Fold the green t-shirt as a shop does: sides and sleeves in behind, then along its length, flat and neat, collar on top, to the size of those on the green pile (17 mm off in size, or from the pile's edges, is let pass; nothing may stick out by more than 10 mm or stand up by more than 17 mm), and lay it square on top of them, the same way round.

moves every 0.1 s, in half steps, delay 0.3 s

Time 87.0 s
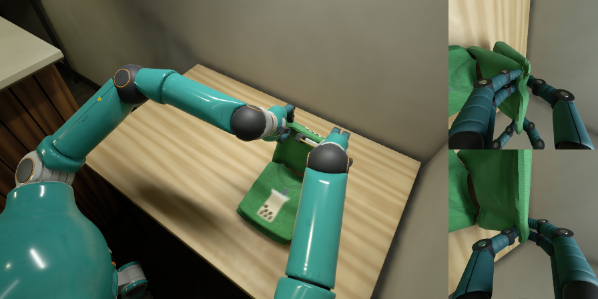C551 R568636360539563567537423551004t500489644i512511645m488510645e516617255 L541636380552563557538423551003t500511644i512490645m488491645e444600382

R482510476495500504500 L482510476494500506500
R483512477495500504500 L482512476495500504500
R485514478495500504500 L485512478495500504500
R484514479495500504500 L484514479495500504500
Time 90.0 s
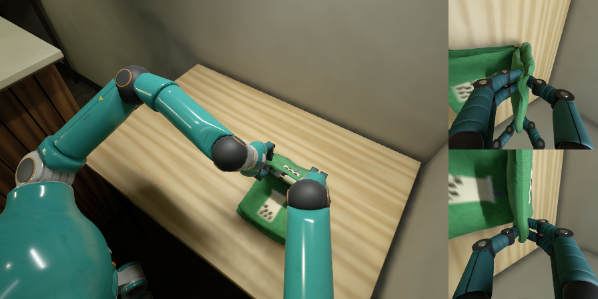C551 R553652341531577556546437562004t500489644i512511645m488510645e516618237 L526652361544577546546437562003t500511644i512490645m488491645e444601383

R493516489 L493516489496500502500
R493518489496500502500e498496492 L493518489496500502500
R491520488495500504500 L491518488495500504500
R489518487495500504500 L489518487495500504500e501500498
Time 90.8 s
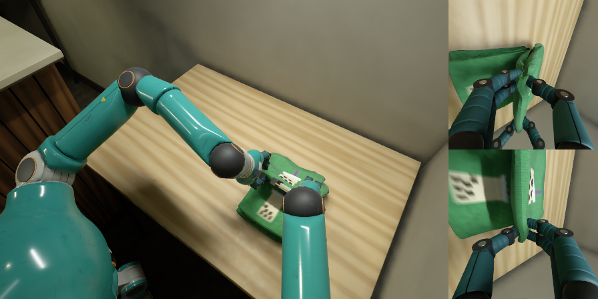C551 R550658337528581552548441565004t500489644i512511645m488510645e516618234 L523658357541581542548441565003t500511644i512490645m488491645e445603383

R488522484493500505500 L488522484494500506500
R488522481493500505500 L487522483494500506500
R489522482493500505500 L487520483493500505500
R488520484494500506500 L488518484493500505500
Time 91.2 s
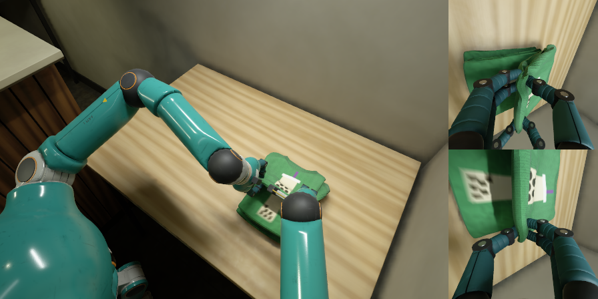C551 R547663333525584548550446568004t500489644i512511645m488510645e516619232 L521663353538584538550446568003t500510644i512490645m488491645e446604383

R489518487495500504500 L491518488493500505500
R489516487494500503500 L492518486494502503500
R491514488494500503500 L491514488495500504500
R493512489495500504500 L492512491495500504500
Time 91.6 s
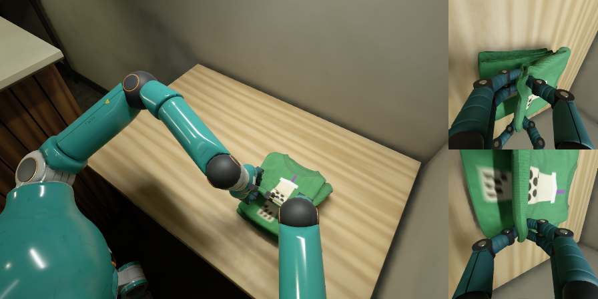C551 R545668329522587544552452570004t500489644i512510645m488510645e516620231 L518668349535587534552452570003t500510644i512490645m488491645e447606384

R494510490495500504500t500510496 L493510492496500502500
R495508493 L495508493496500502500
hold
hold
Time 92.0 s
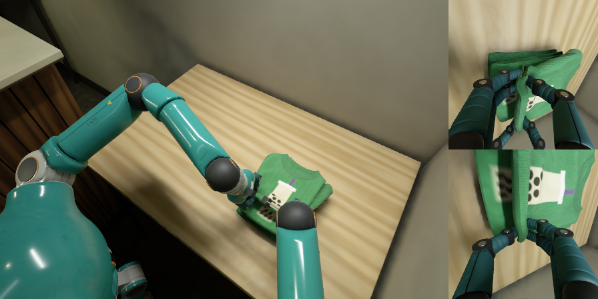C551 R543671327520589541553455572004t500489644i512510645m488510645e516620230 L516671347532589531553455572003t500510644i512490645m488490645e448608384

R500502500
Ri500492498
hold
R498502496i500492497 L499502497
R497502494499500502500t500511495m500493498 L496502495
R495504493 L493502492
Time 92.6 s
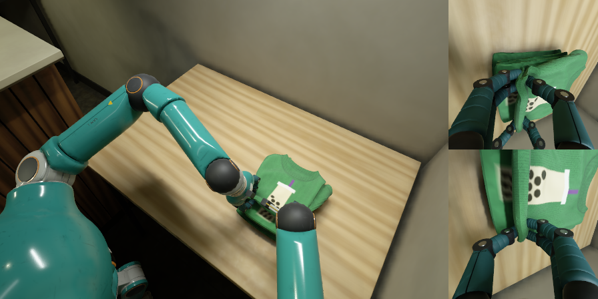C551 R542672326519590539554457573004t500489645i512511646m488510645e516620230 L515672346531590529554458573003t500510644i512490645m488490645e448608384

R494504490497500501500 L493502489
R491504488 L493504489499500502500
R491506488 L493504489
R493506489499500502500 L493504489
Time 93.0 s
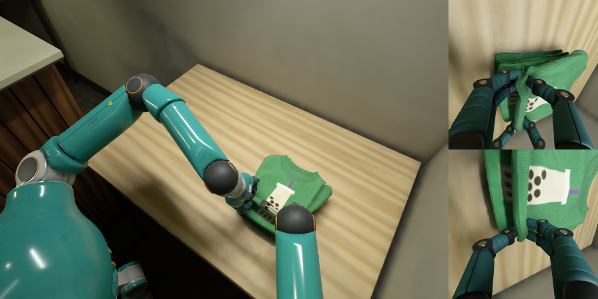C551 R541672325518590539554458573004t500489645i512511645m488510645e516620229 L515672345531590529554458573003t500510644i512490646m488490645e448608384

R493506489 L493504489497500501500m500508497
R493506489497500501500 L493504492
R493506492 L494504494
L498502496
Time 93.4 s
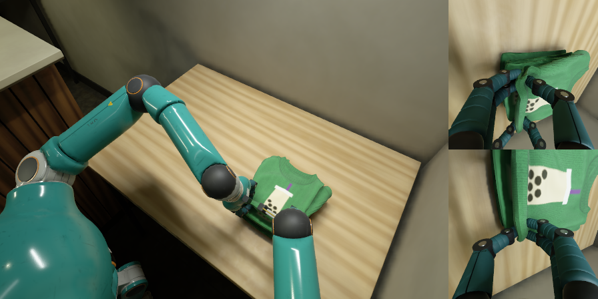C551 R540673323518590539554458573005t500488645i512511645m488510645e516620227 L513673342531591529554458573004t500510644i512490646m488490646e448608383

hold
R499506497
hold
hold
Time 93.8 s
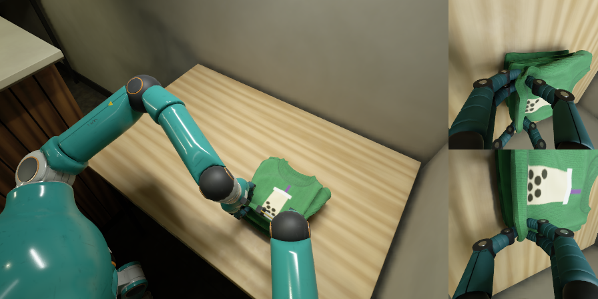C551 R539673321518591538554458573005t500488645i512511645m488510645e515620225 L512673341531591528554459573004t500510643i512489646m488490646e448608383

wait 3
R499502497t500511495 L499498497
R499498497t500506497i500496499m500498499 L499494497t500496498i500503498m500503498
R498496496t500496499i500504500m500506500 L498494496t500506501i500495500m500495500
R496498495t500489500i500510501m500511501 L496494495t500512502i500489501m500489501
R494496494499500502500t500489501i500510501m500512501 L496496495499500502500t500513502i500489501m500489501
R496496495496500502500t500491501i500509501 L496496495
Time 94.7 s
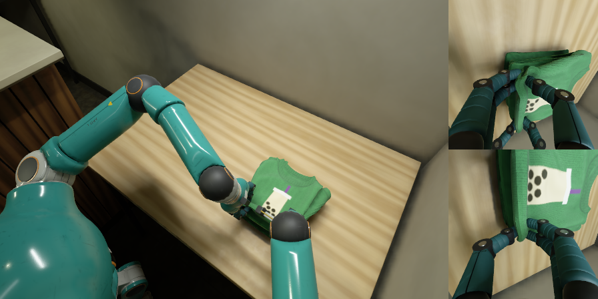C551 R539672321518591538554459573005t500488645i512511645m488510645e515620225 L512673341531591528554459573004t500510643i512489646m488490646e448608383

R498496496t500497501i500504501m500504501 L496498495497500501500t500503500i500497500
R498498496i500501500m500501500 L497498494m500499500
R495498493499500502500 L497500494499500502500
R495498493498500503500 L495498493498500503500
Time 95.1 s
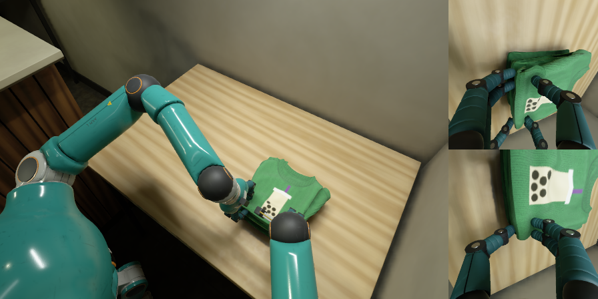C551 R537672320517591537555460574027t500477645i512521646m488521646e515620225 L511672340530591528555460573027t500523645i512479647m488479647e448607382

R495500493496500502500e497490498 L495498493496500502500
R493500492496500502500 L493500492496500502500
R492498491496500502500 L492500491496500502500
R493498489496500502500 L493498489496500502500
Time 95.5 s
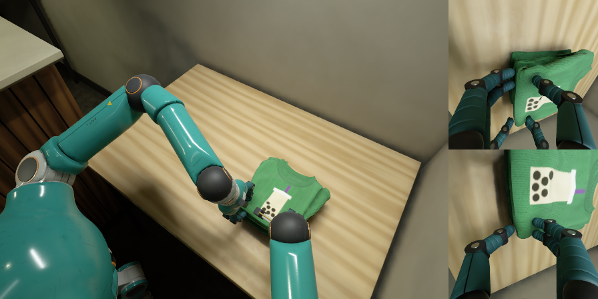C551 R537672319516592536555462574029t500477646i512522647m488522646e515620224 L510672338529592527555461574028t500523645i512478647m488478647e448607382

R493496489496500502500 L493496489495500504500
R493494489496500502500 L492494491495500504500
R493486492496500502500 L493488492496500502500
R496480495495500504500 L497480494496500502500
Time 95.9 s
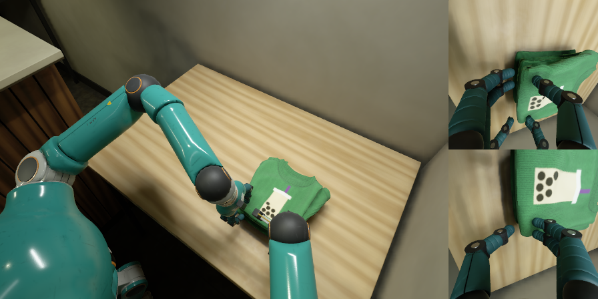C551 R535671316514593533556465575028t500477646i512522647m488522646e514618223 L508671336527593524556465575028t500523645i512478647m488478647e448607382

R497476498 L498474496496500502500
R500474500496500502500 L499472502496500502500
R502474501496500502500 L501474503496500502500
R501476503496500502500 L502478504496500502500
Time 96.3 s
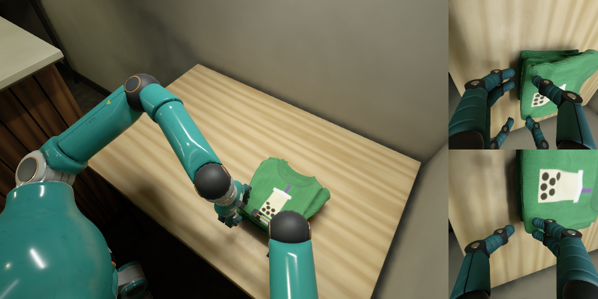C551 R534668314512595530556468576028t500477646i512522647m488522646e514617223 L507669334525595521557469576028t500523645i512478647m488478647e448607382

R501486503 L502486504
hold
R502500501499500502500
hold
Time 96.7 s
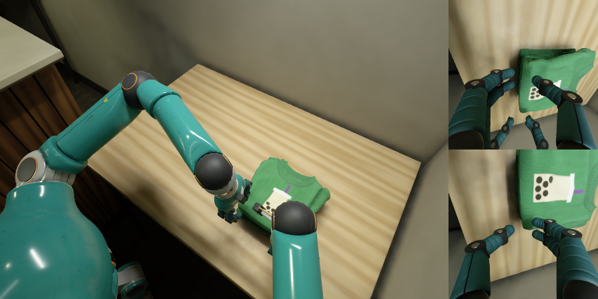C551 R534663314510595528557471577028t500477646i512522647m488522646e514615225 L507663334523596518557472577028t500523645i512478647m488478647e447605383

R500500500
Rt500496500i500504500m500504500 Lt500504500i500496500m500496500
R500498500 L500498500499500502500
R502494501i500503500m500503500 L501494503
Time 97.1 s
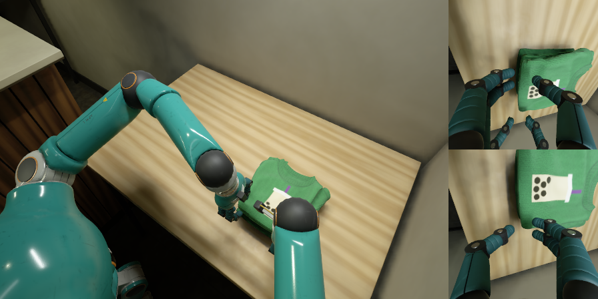C551 R534662315510596527557472577028t500477646i512522647m488522646e514615226 L507662335523596518557472577028t500523645i512478647m488478647e447605383

R505490503 L503490506496500502500
R507488504 L503488511496500502500
R507488504498500499500 L504488514496500502500
R509486505 L504488514495500504500
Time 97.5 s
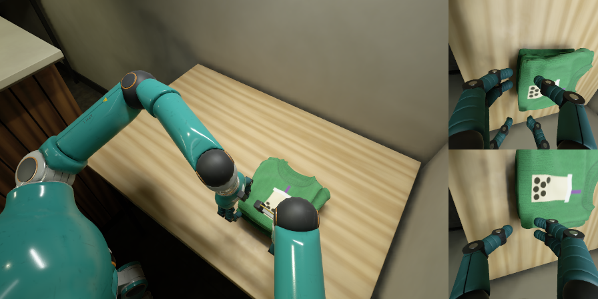C551 R534662315510596527557472577035t500473646i512526647m488526646e514615226 L507662335522596517558473577035t500527645i512475647m488474647e447605383

R512486507 L505486519495500504500e492494507
R516486509 L509486526495500504500
R517486510 L511486529493500505500
R519488511499500502500 L511488534493500505500
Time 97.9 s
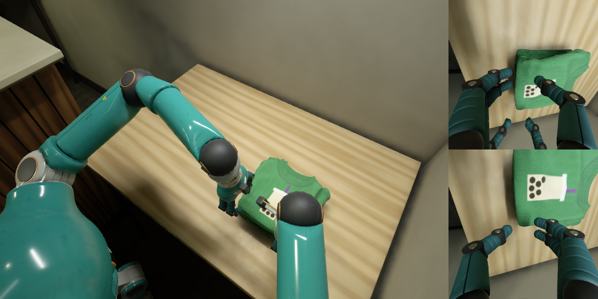C551 R536659316510596527557473577036t500473646i512526647m488526646e514614228 L508659337520597514558477578036t500527645i512474647m488474647e446605384

R523490513e501490523 L512490539494500506500
R525490517 L514492545494500506500
R527490518 L516494548493500505500
R530494517498500499500 L519496552494500503500
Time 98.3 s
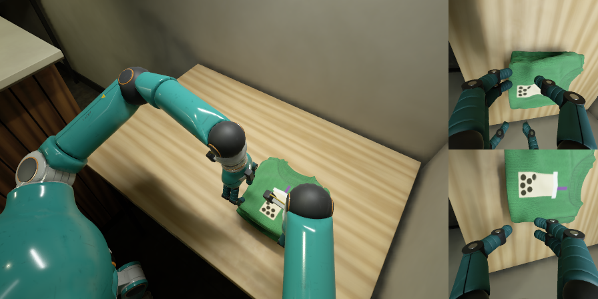C551 R539656318509596526557473577036t500473646i512526647m488526646e514614232 L510656343517598509559482579036t500527645i512474647m488474647e444605387

R533496519 L520498555495500504500
R534498521 L520498557494500506500
R534498521500502500500 L521500560494500506500
R532500520 L521504560495500504500
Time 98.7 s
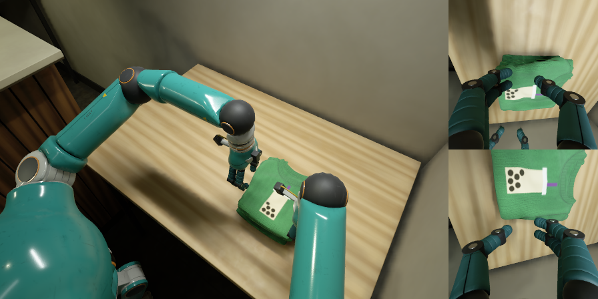C551 R545654321509596526557474578036t500473646i512526647m488526646e515613237 L513655353513599505559489580036t500527645i512474647m488474647e443607390

R533502519498500499500 L520504557495500504500
R531502518 L520504555495500504500
R527502518500500500500 L516504548496500502500
R525502517 L515504543497500501500
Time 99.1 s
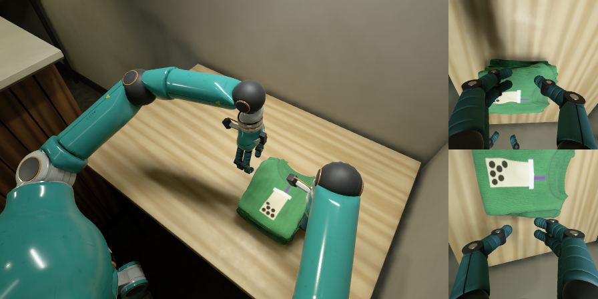C551 R552654326509596525558475577036t500473646i512526647m488526646e515614245 L518655366509600500560495580036t500527645i512474647m488474647e444611392

R521502512 L514504536499500502500
R516504509 L512504527499500502500
R509502505 L506502515
R503500502
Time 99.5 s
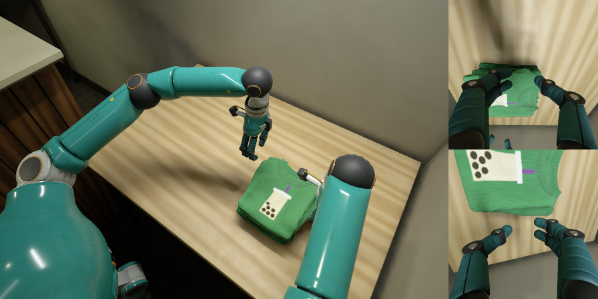C551 R558655329508597524558475578036t500473646i512526647m488526646e515615253 L521656376507600497560498580036t500527645i512474647m488474647e445613391

hold
hold
B501500500
B509504500
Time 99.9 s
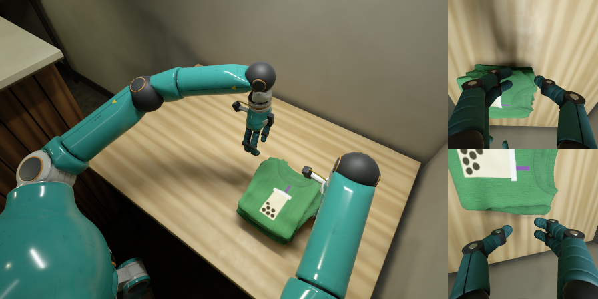C551 R561655331509597524558475578036t500473646i512526647m488526646e515616256 L523656381506600496560500580036t500527645i512474647m488474647e447614390

B522510501
B536517501
R505506507497500501500 B543520501
B543520501
